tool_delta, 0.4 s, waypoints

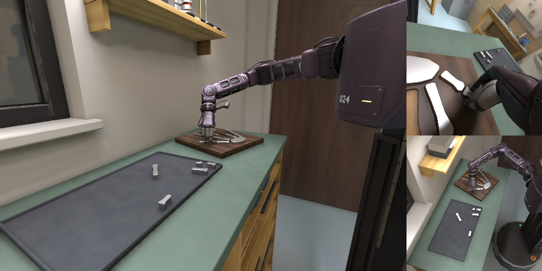R 26 223 741, 1 100 2, -12 2 -99, 11, tips 12 21 105, 13 52 106, 5 37 58, -8 35 52, -18 33 47. Base. Camera 260, -1 26 97, 100 2 0

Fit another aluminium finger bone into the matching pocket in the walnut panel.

R499505479500500500507t500497500i499508499m500500503r500500502l500500502 B500500500
